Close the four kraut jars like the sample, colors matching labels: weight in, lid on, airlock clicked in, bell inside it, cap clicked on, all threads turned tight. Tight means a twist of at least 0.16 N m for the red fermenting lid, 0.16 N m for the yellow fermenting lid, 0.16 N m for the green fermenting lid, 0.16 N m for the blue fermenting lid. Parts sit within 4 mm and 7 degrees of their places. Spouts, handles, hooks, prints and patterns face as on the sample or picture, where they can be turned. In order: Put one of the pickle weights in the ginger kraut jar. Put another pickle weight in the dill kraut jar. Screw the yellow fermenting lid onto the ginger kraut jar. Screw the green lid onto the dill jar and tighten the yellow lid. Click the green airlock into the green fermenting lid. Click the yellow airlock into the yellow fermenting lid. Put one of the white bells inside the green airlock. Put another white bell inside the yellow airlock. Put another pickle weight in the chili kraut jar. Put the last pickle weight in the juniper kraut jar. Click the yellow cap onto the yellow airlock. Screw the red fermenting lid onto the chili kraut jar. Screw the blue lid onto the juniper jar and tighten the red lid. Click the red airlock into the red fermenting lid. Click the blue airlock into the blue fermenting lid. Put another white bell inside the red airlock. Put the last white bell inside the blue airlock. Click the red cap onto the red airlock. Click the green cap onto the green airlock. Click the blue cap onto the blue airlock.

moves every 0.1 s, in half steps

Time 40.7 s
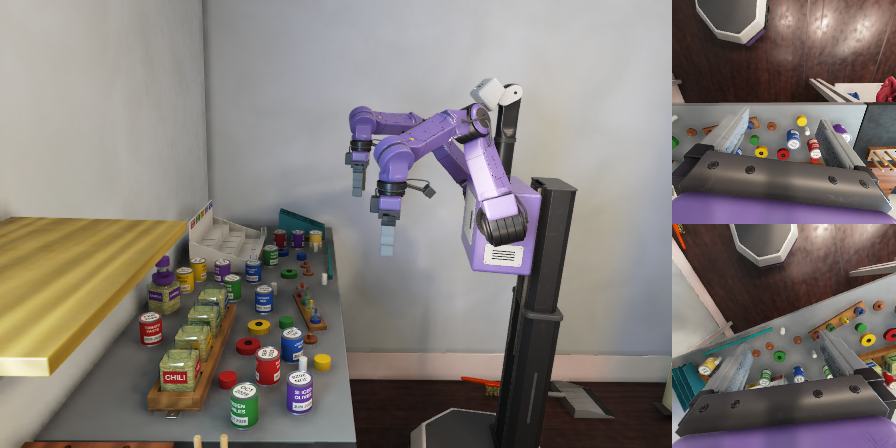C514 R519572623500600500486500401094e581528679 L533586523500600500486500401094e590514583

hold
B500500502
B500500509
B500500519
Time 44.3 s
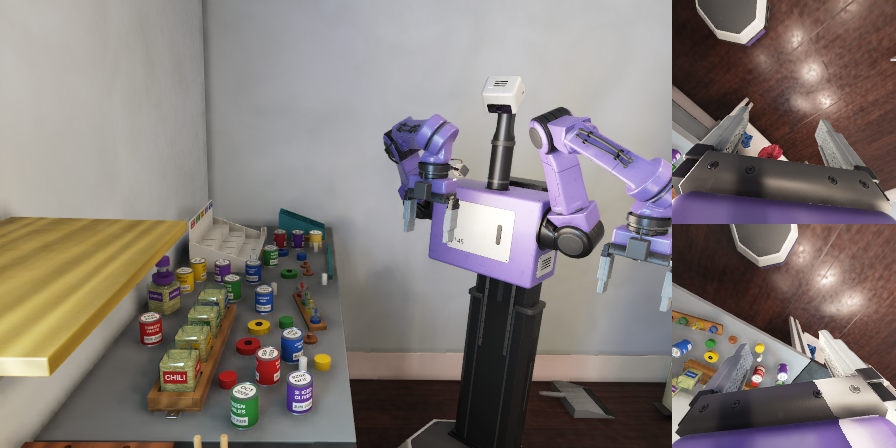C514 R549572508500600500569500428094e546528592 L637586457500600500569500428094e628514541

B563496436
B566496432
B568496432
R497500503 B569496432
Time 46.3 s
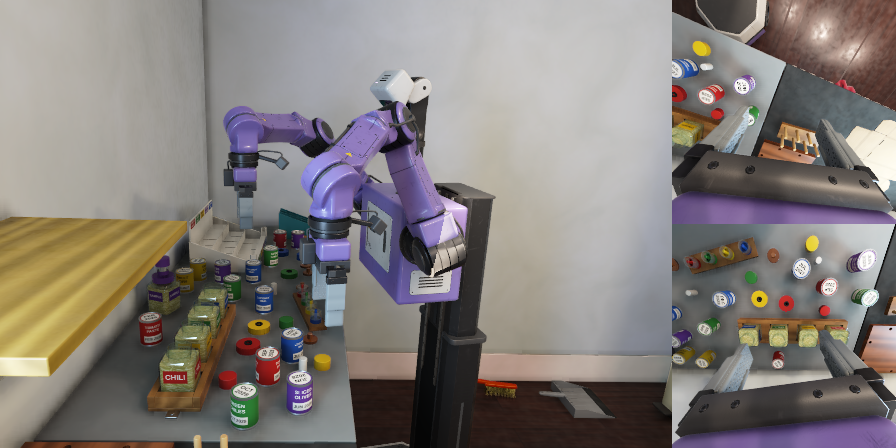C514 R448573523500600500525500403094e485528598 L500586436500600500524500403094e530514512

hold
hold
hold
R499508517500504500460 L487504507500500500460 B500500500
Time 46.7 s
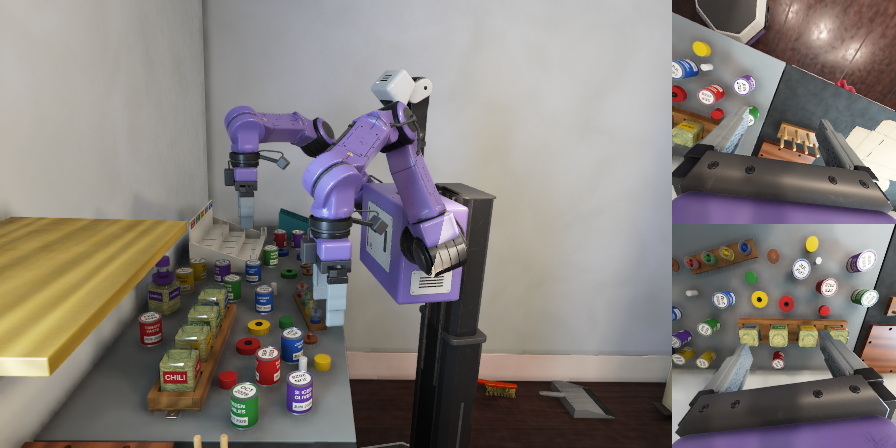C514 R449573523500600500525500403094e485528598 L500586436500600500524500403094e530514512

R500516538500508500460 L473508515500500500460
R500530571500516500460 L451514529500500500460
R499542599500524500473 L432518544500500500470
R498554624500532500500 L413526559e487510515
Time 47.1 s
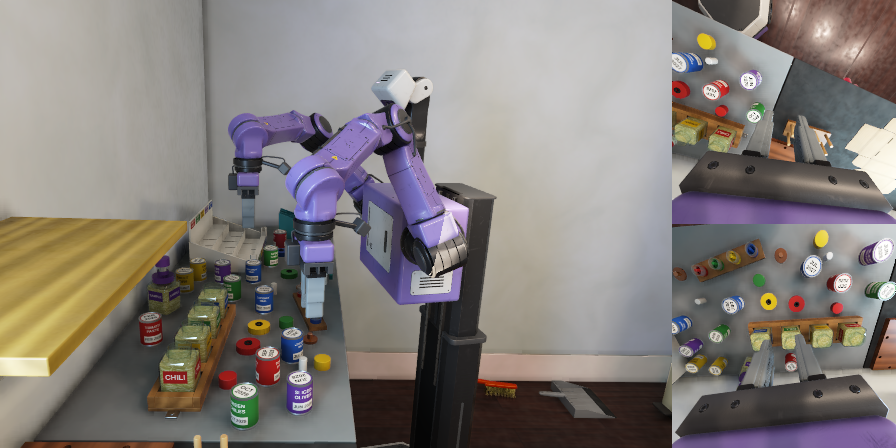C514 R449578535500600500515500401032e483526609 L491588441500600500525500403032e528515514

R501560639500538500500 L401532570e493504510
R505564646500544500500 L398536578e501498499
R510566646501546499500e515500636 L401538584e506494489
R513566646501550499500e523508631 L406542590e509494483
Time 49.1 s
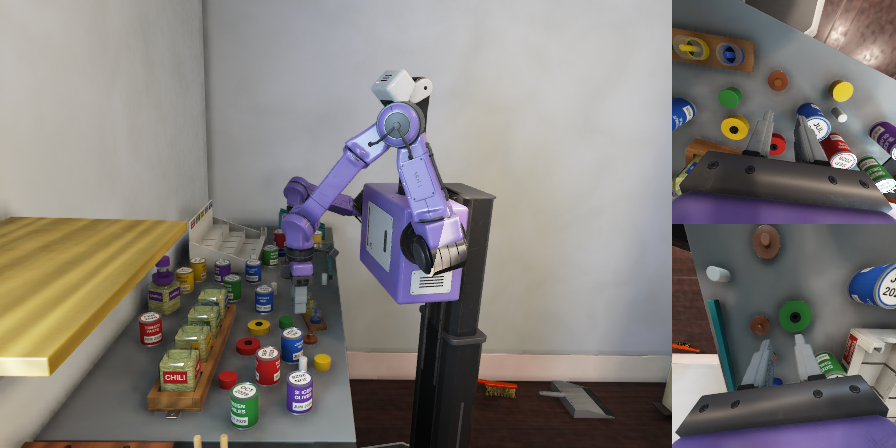C514 R468635657499600498403499477032e538605691 L482631529500600499525499403032e534512511

R542556622504534499500 L548576548e457520510
R535544596503524497500 L529566528e457520513
R524532570503516497500 L516550515
R514518542 L507530505
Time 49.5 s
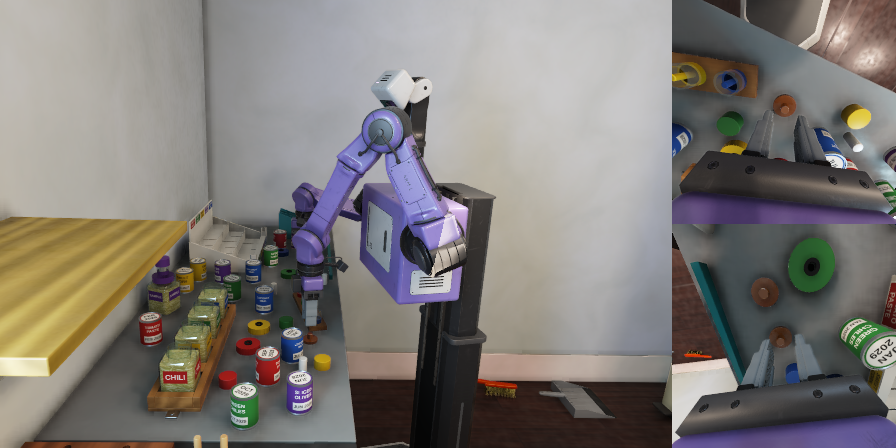C514 R474642672500600499400500491032e553609686 L488641534500600500524499403032e528515513

R506508519501504499500
hold
R501500501
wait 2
R503510500 L500510500
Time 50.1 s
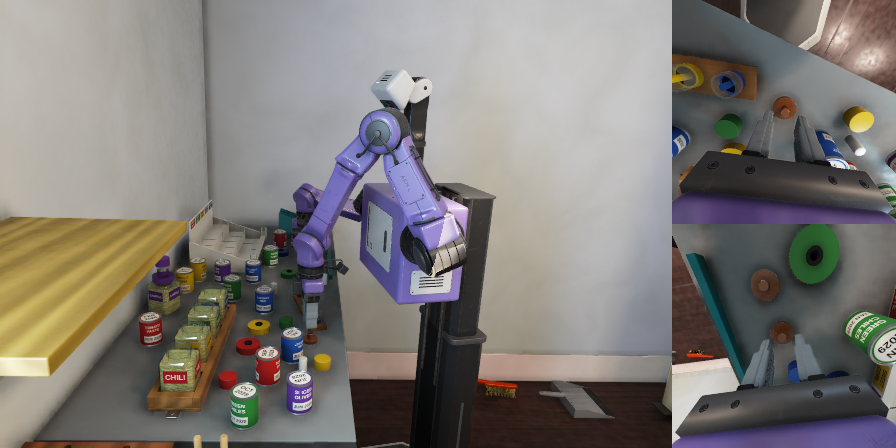C514 R474642674500600500400500492032e555609686 L488642534500600500524500403032e526516514

R503520500 L501520499
R504532499 L501534499
R503538500 L501540499
R503536500 L501536499
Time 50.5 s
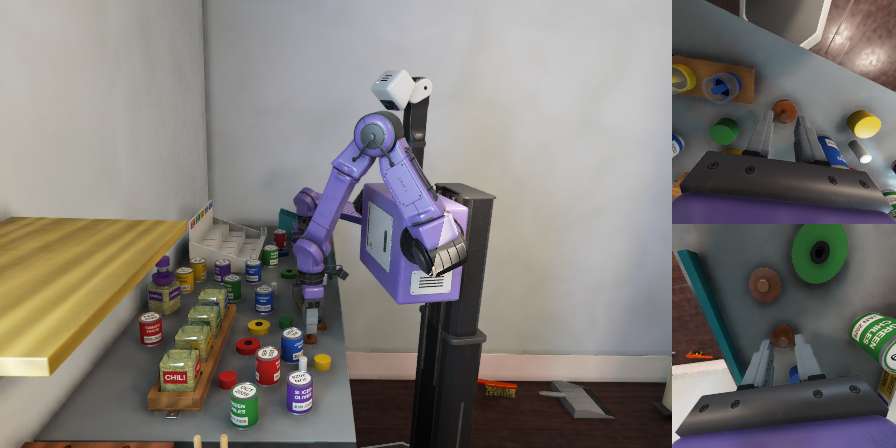C514 R475647674500600500400500492032e556610684 L488647534500600500524500403032e523518515

R501528501 L501528499
R501516499 L501516499
hold
hold
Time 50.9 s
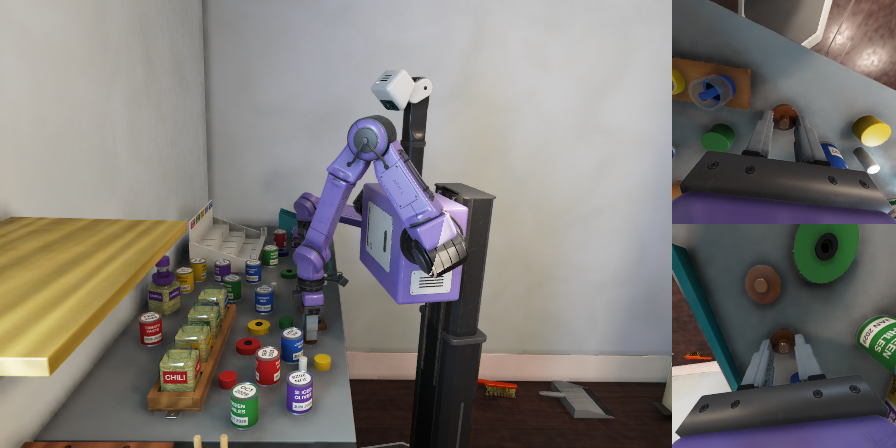C514 R475651674500600500400500492032e557612683 L488651534500600500524500403032e520520517

R500500500501500501478 L500502500501500501478
hold
hold
L500500500500500500500
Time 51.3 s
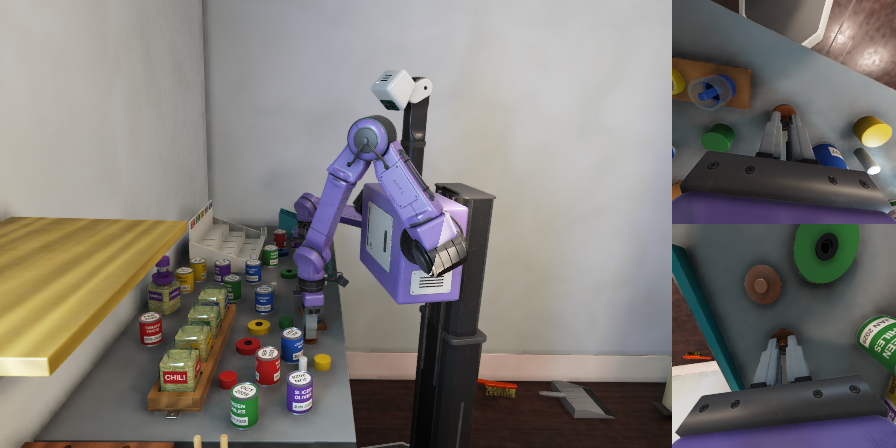C514 R475651674500600500400500492013e557612683 L488651534500600500524500403013e520520517

hold
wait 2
R500486500 L500486500
R499472496500498500500 L500468500
R495450483500494500500 L497438497
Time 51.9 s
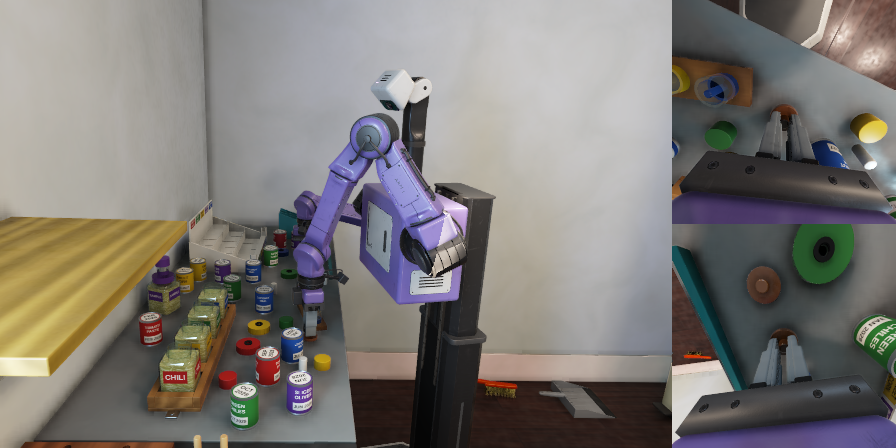C514 R475648673500600500400500492013e557611684 L488648534500600500524500403013e522519516

R488436467500488500500 L490414493
R481430441499480499500 L472398485
R473432421499476499500 L454394474
R465440404500472500500 L429404462
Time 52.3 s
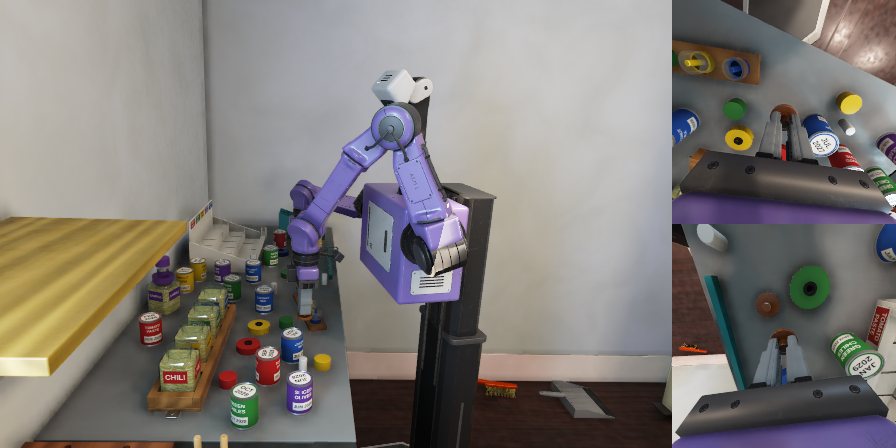C514 R472636663500600500402500481013e549606689 L483631531500600500524500403013e532513509

R463448395500470500500 L411420451
R462454391500468500500 L399438444
R460458390499466499500 L392454439
R460460390497466500500 L386466436e446528465
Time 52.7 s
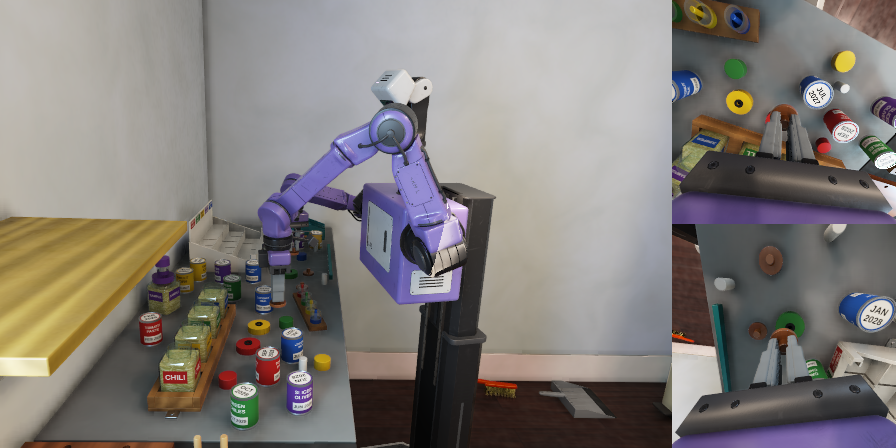C514 R465629645500600501407501462013e530599694 L466620522500600501524500403013e530513501

R460460390499466501500 L383474436e439536467
R462460388499468501500 L383480436
R462460388499468501500 L385482435
R462460391497470500500 L385480435
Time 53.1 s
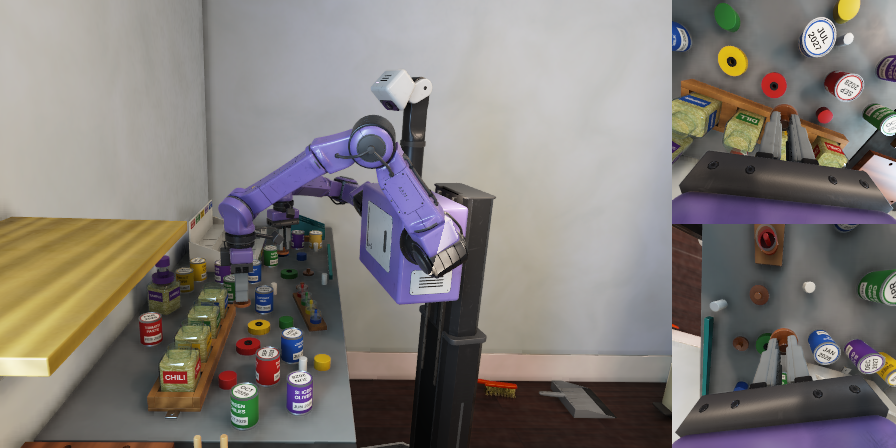C514 R458622626500600501417501445013e509584693 L446616511501600500524500403013e519520496

R462460391497470500500 L385480435
R463462395497474500500 L389484439
R465466401497478500500 L397492445
R472474420497484500500 L421506459
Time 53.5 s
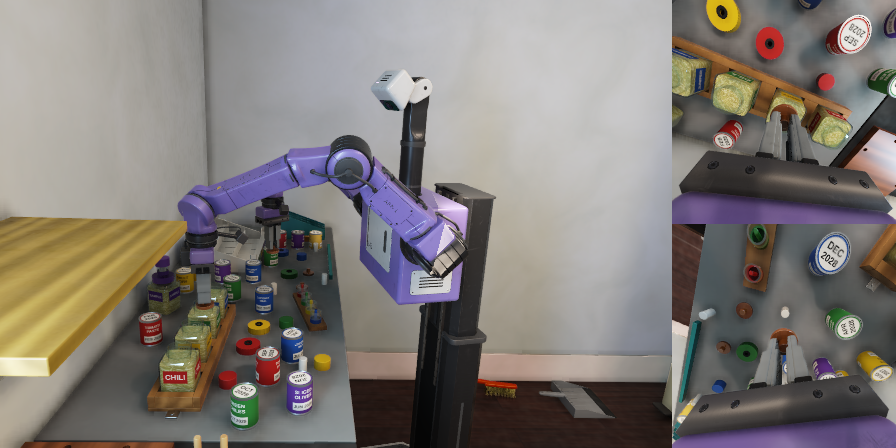C514 R452616609500600502426501433013e494559684 L427614501501600500525500403013e508531493

R479482443496488501500 L449516474
R488488467 L474516489
hold
hold
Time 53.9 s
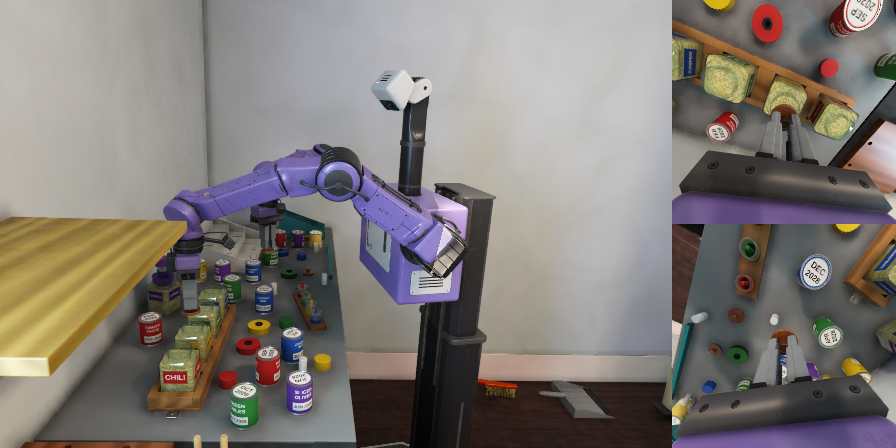C514 R450614603500600500429500430013e489554678 L422616499500600500524500403013e503537493

hold
hold
L501512499
L504526499
L504538499
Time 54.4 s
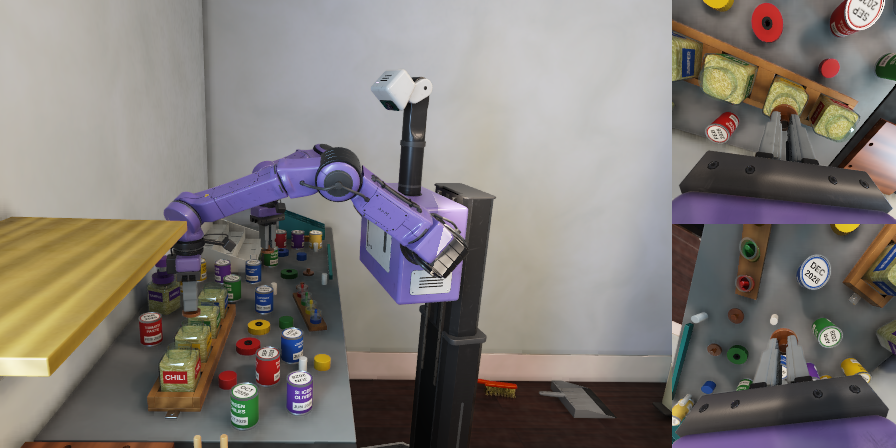C514 R450614603500600500429500430013e489554678 L423618499500600500524500403013e502537493

L501540499
L501540499
L500536500
L500532500
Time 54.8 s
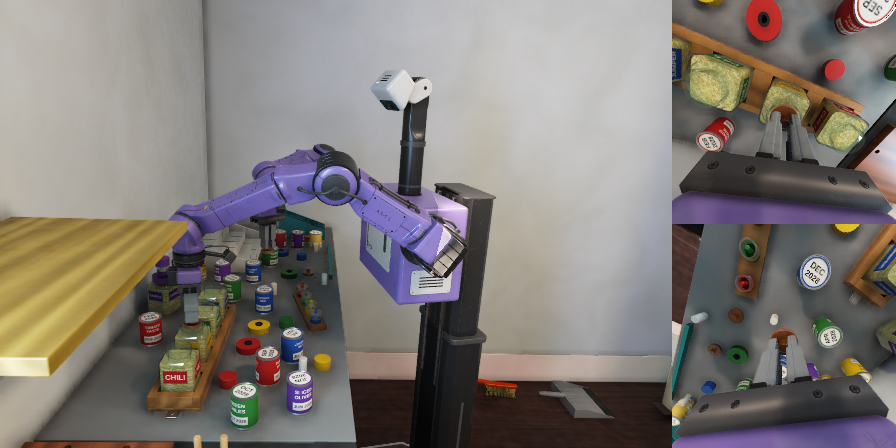C514 R450614603500600500429500430013e489554678 L423625499500600500524500403013e501539493

L500528500500500500510
L500520500500500500503
hold
hold
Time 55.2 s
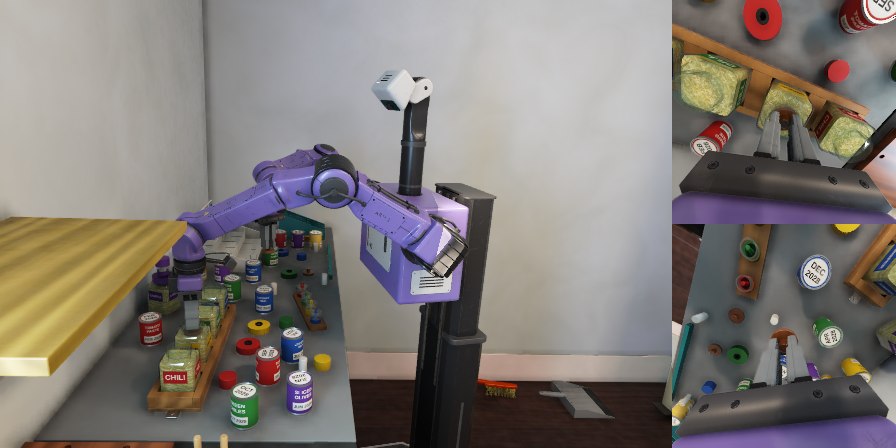C514 R450614604500600500429500430013e489554678 L423629499500600500524500403016e500541493

hold
hold
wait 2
R494500484 L500490500
R487502466 L500480500
